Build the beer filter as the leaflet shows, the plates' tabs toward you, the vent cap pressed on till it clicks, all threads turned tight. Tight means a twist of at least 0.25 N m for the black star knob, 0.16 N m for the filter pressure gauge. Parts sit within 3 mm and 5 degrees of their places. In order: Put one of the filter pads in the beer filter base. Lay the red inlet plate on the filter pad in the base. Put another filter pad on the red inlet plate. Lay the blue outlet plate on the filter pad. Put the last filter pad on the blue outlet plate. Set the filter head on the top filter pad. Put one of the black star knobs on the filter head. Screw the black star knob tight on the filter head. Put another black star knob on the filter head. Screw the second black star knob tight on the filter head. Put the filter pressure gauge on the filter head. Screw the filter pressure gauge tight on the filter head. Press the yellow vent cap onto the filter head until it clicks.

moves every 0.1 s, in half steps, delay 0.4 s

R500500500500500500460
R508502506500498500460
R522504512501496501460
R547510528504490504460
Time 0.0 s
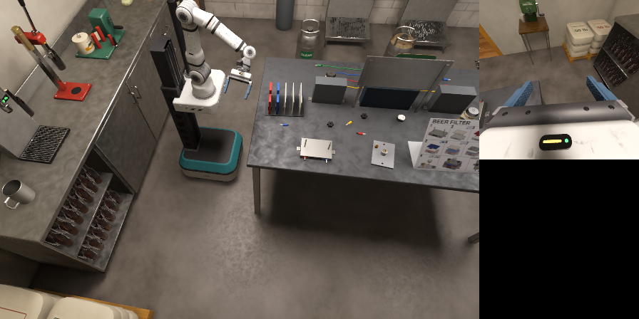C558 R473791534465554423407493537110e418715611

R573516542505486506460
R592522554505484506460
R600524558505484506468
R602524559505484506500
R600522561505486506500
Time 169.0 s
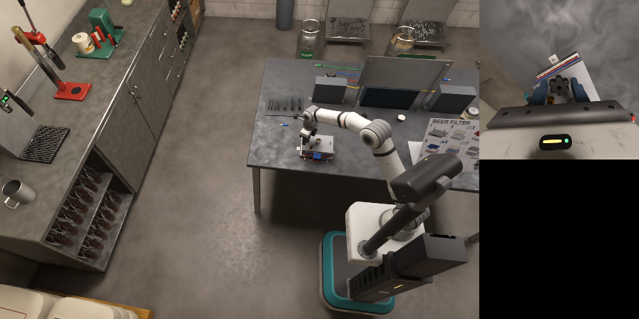C558 R572849496499600499541501591047e621748431

R501498498500384500500
R501500498500382500500
R500500500500382500500
R500500500499384502500
R500500500499384502500
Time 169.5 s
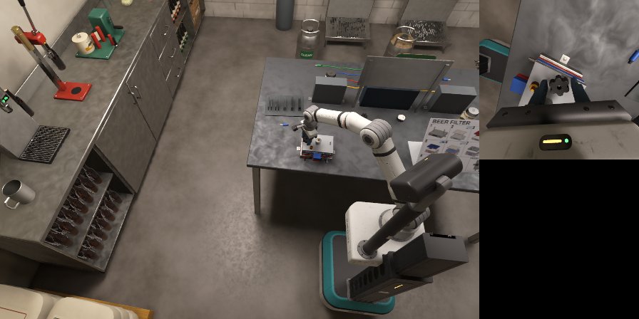C558 R572849496500600499445500584047e621748431

R500500500500384500500
R500500500502384501500
R500498500500384500500
R501498498500384500500
R500500500500384500500
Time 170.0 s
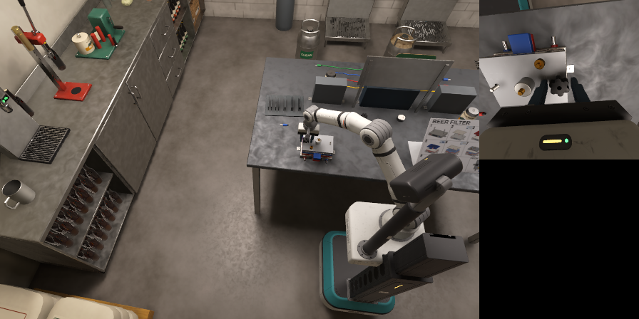C558 R572849496500600499400500497047e621748431

R500500500499384502500
R500500500499384502500
R502500501500384500500
R500500500502382501500
R500498500502382501500
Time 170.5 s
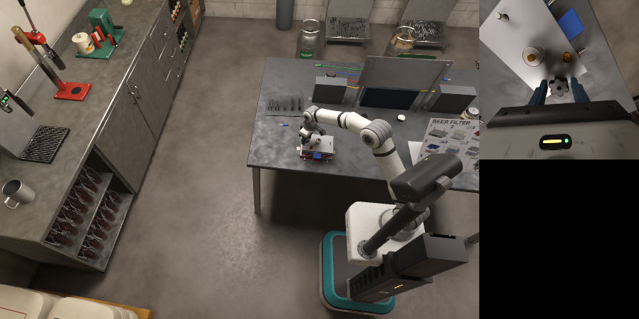C558 R572849496500600499449499414047e621748431

R500498500500384500500
R500500500500384500500
R500500500500384500500
R500500500499384502500
R500498500499392502500
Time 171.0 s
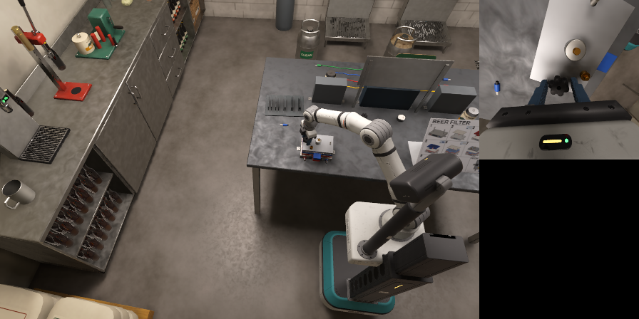C558 R572849496500600500546500411047e621748431

R500500500500428500500
R500500500502470501500
hold
R501498498500500500493
hold
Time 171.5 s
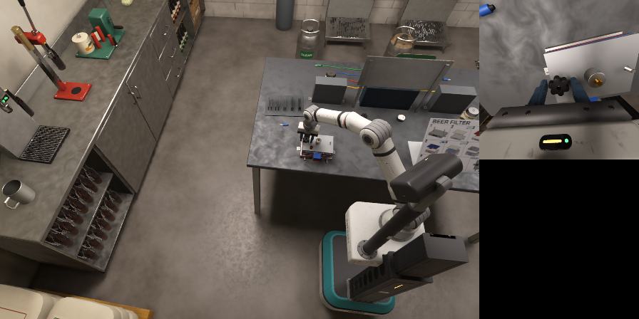C558 R572849497500600499598500481047e621749431

R500500500
R500500500500500500493
hold
R501500498500500500493
hold
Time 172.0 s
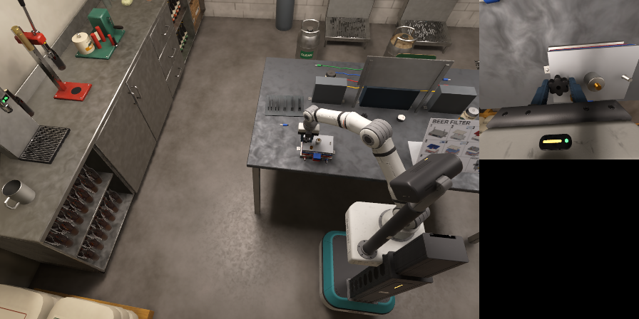C558 R572849496500600499599500483040e621748431

hold
R501500498500508500500
R503500499500546500500
R503500499500590500500
R503500499500616500500
R503500499500620500500
R503500499500620500500
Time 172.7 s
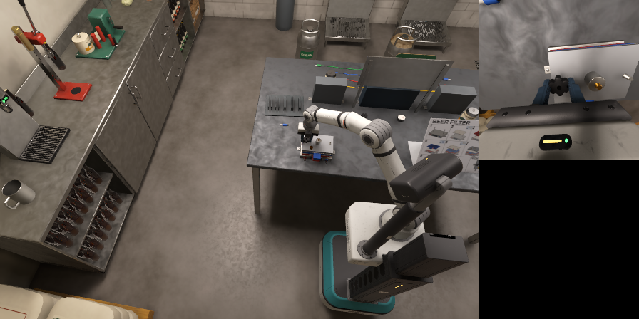C558 R572849496500600499596500473035e621748431

R503500499498622499500
R503500499498622499500
R503500499498622499500
R501500498498620499500
R501500498498620499500
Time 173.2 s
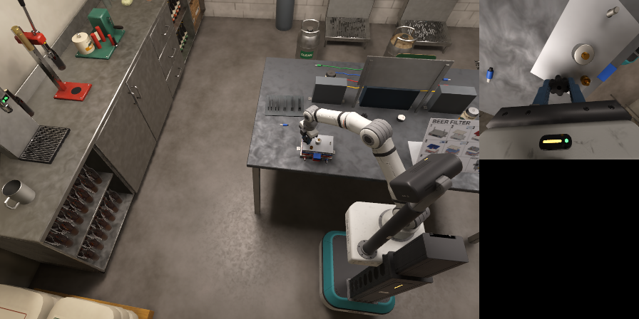C558 R572849496499600500528500404035e621748430

R501500498498622499500
R501500498498620499500
R501500498498620499500
R501500498498620499500
R501500498498620499500
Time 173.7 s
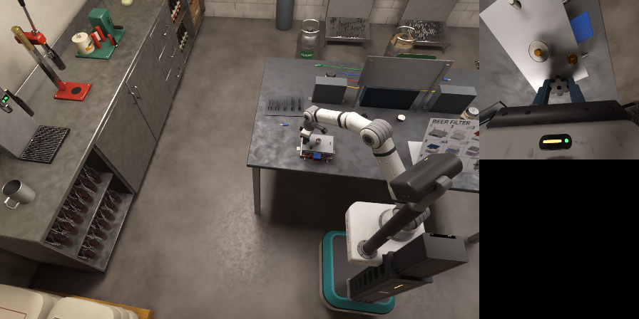C558 R572849496499600500431500428035e621748430

R501500498498620499500
R501500498498620499500
R501500498498620499500
R501500498498620499500
R501500498498620499500
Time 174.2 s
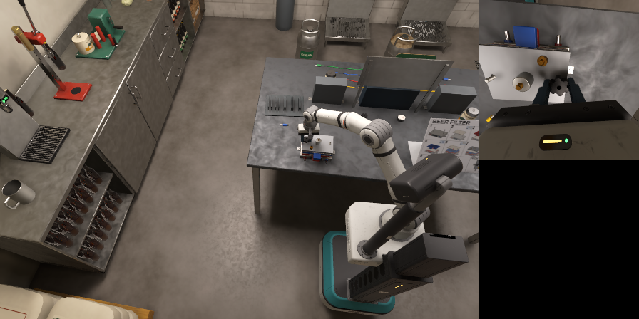C558 R572849496499600500403500523035e621748430

R501500498498620499500
R501500498498620499500
R501500498498620499500
R501500498498616499500
R501500498498600499500
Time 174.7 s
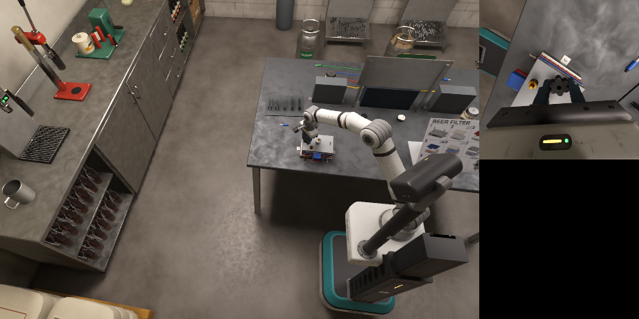C558 R572849496500600500470500596035e621748430

R501500498497580501512
R501500498499550502500
R501500498500524500500
hold
hold
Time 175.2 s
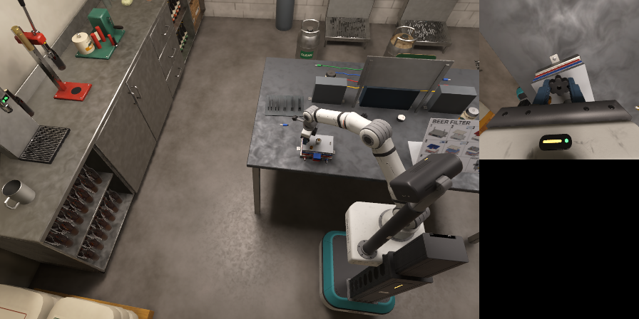C558 R572849496500600500557500582035e621748430

hold
hold
hold
hold
R500500500499454502500
R500500500499410502500
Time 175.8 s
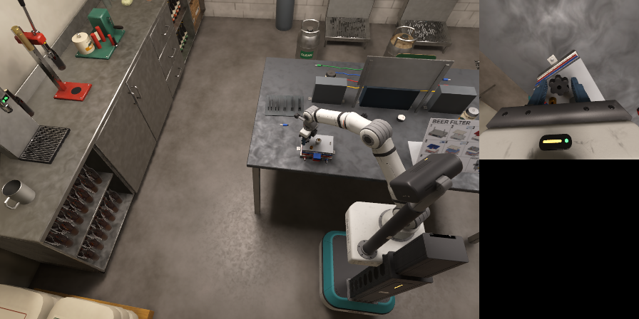C558 R572849496500600500565500576047e621748430

R500500500500386500500
R500498500500384500500
R500498500500384500500
R500500500500384500500
R500500500500384500500
R500500500499382502500
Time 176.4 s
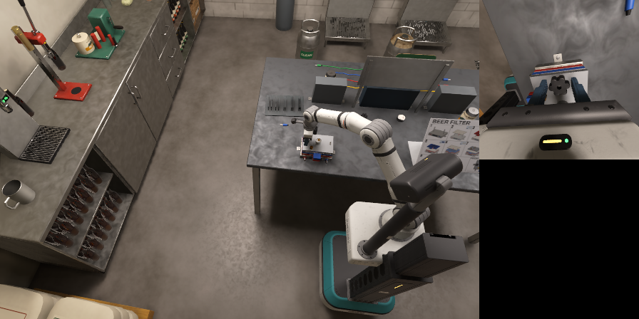C558 R572850496500600499502501600047e621748431

R500498500499384502500
R501500498500384500500
R501500498502384501500
R500500500500382500500
R500498500499384502500
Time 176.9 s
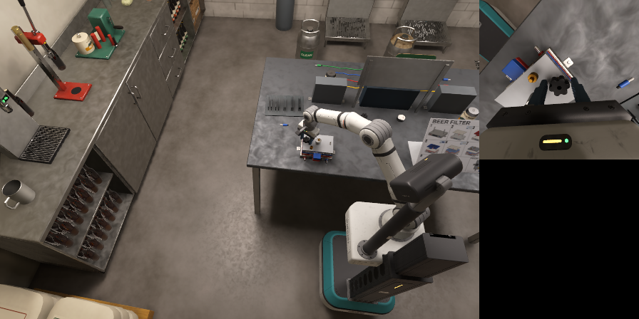C558 R572850496500600499416500555047e621748431

R500500500500384500500
R500500500500384500500
R500500500500384500500
R500500500499384502500
R500498500499384502500
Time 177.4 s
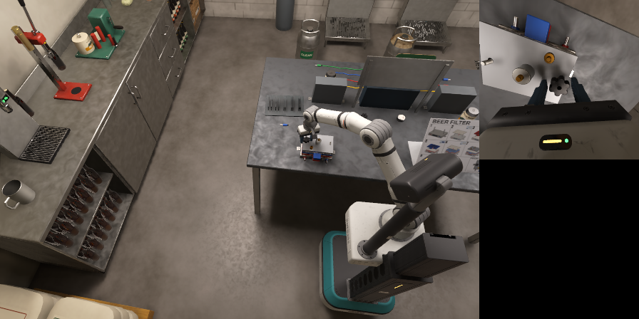C558 R572850496500600499409499458047e621748431

R502498501502384501500
R500500500502382501500
R500500500500382500500
R500500500500384500500
R500500500500384500500
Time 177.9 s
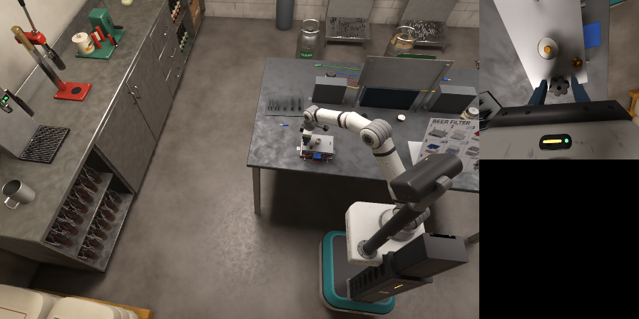C558 R572849496500600499487499401047e621748431

R501498498502384501500
R500498500501384503500
R500500500499392502500
R500502500500428500500
R500500500
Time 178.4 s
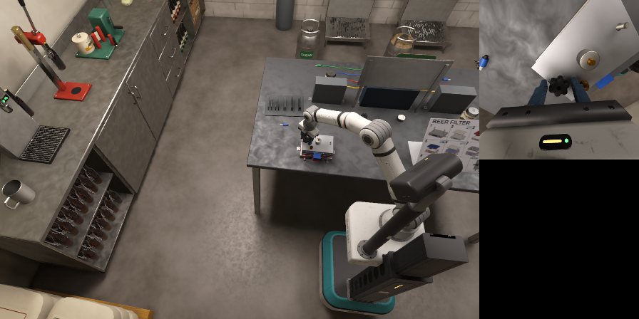C558 R572849496500600500577500437047e621748431

R500498500500494500500
R500498500500500500493
hold
hold
R501500498500500500493
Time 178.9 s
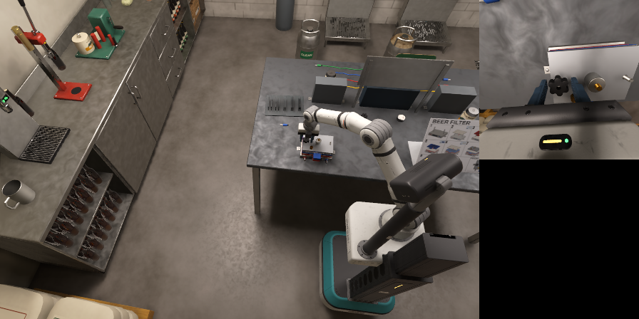C558 R572849496500600499599500484047e621748431

R500500500
R503500499500500500493
hold
hold
R503500499500508500500
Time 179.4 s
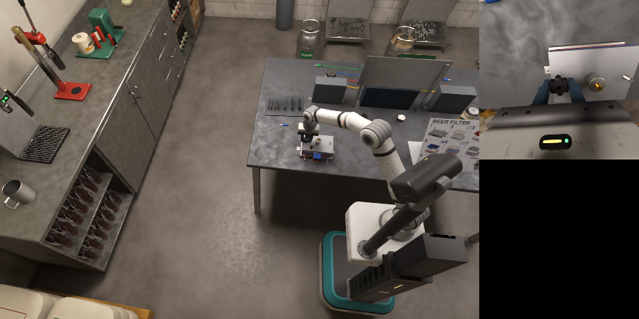C558 R572849496500600500599500484036e621748431

R503500499500546500500
R503500499500588500500
R503500499498614499500
R503500499498620499500
R503500499498620499500
R503500499498620499500
R503500499498620499500
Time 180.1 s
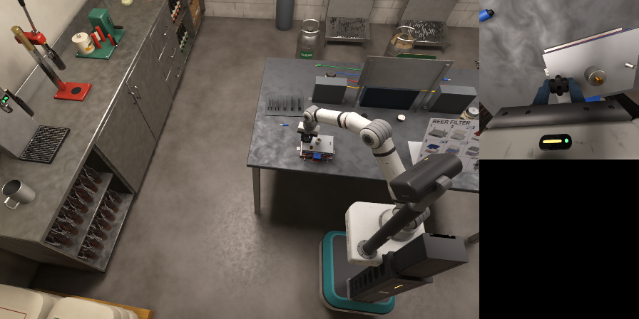C558 R572849496499600500585500448036e621748431

R503500499498620499500
R503500499498620499500
R501500498498620499500
R501500498498620499500
R501500498498620499500
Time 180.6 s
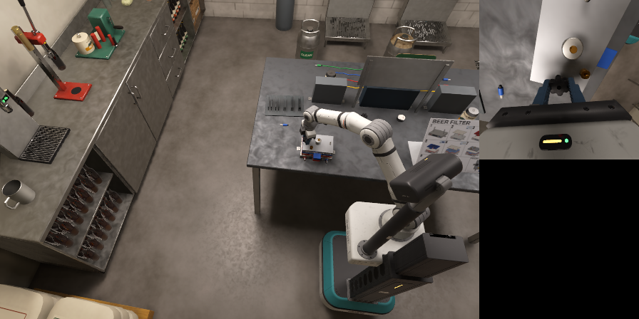C558 R572849496499600500499500400036e621748430

R501500498498618499500
R501500498498618499500
R501500498498618499500
R501500498498618499500
R501500498498618499500
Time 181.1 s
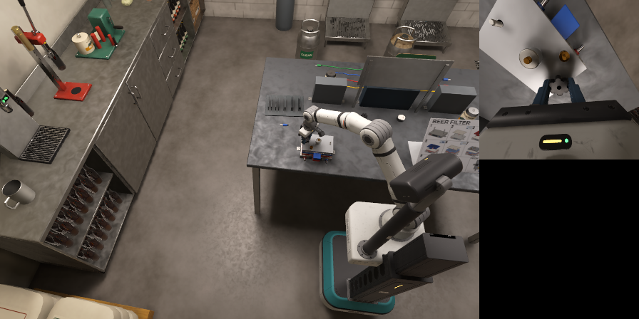C558 R572850496500600500414500450036e621748430

R501500498498620499500
R501500498498620499500
R501500498498618499500
R501500498498618499500
R501500498498612499500
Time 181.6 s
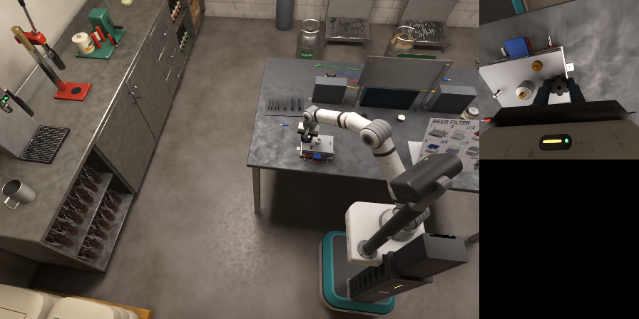C558 R572850496500600500412500547036e621748430

R501500498498576499500
hold
hold
hold
R501500498499504502513
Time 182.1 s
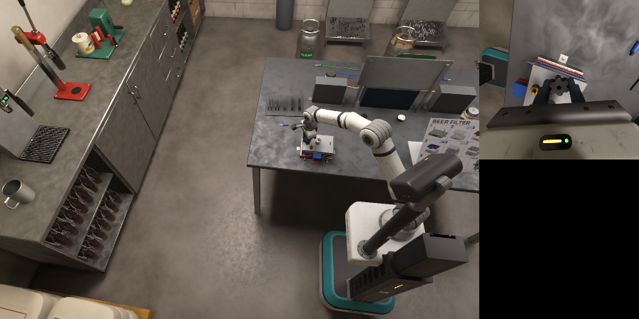C558 R572850496500600500490500599036e621748430

hold
hold
R500498500
hold
hold
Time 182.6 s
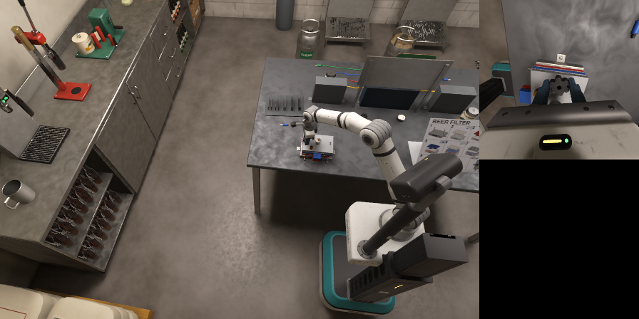C558 R572850496499600500496500600046e621748431

hold
E498500
E481497
E452491
E417484
E392479
E383477
E395480
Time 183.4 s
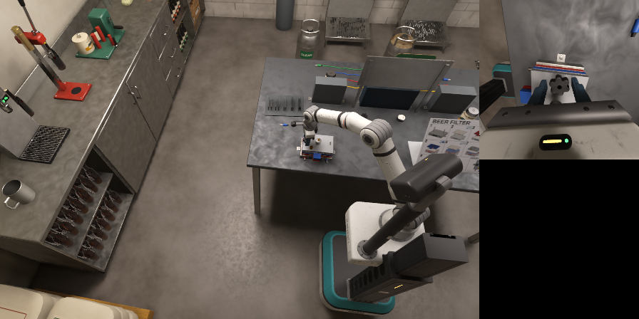C558 R572850496499600499497501600049e621748431

E426486
hold
hold
hold
hold
